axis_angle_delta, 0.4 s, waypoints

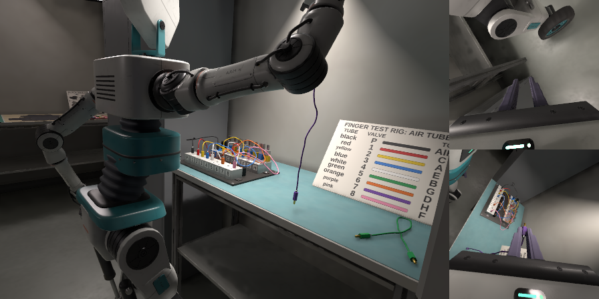R 375 -352 1373, 46 68 -57, 74 6 67, 12. L 63 372 513, 49 -19 -85, -77 36 -52, 30. Base. Camera -325 -834 1207, 65 73 -21, 75 -65 5

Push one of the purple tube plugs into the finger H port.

right position: 0.0 0.0 0.0; gripper: 0.0
base: 0.0 0.0 0.0
